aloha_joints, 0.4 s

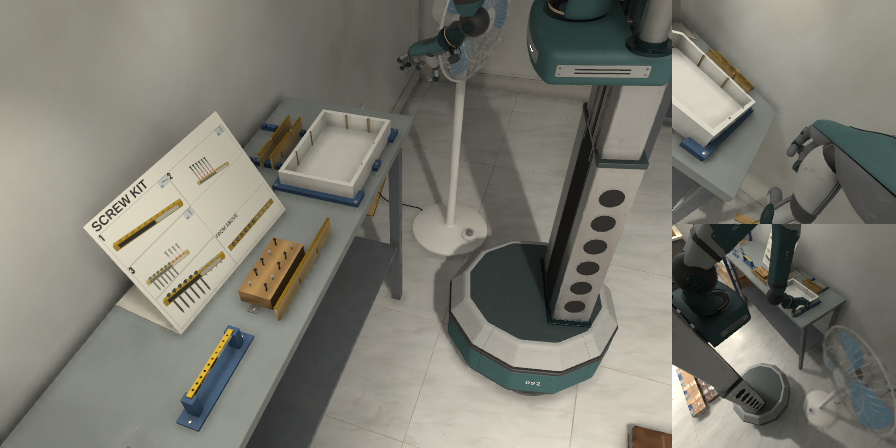R joints 22 53 143 -63 -4, 417 -130 987, 15 -11 -98, 94 -31 18, 32, tips 16 15 108, 16 79 109, 6 43 74. Torso joints 865. Base. Camera 334 1316 1837, 18 -69 -70, -98 -17 -8
[0.381, 0.919, 2.499, -1.101, -0.078, 0.33, 0.016, 0.015, 0.108, 0.016, 0.079, 0.109, 0.006, 0.043, 0.074, 0.865, 0.000, 0.000, 0.000]

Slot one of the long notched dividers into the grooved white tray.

[0.378, 0.920, 2.493, -1.095, -0.077, 0.33, 0.015, 0.014, 0.108, 0.016, 0.079, 0.109, 0.006, 0.044, 0.075, 0.865, -0.084, 0.006, -0.153]
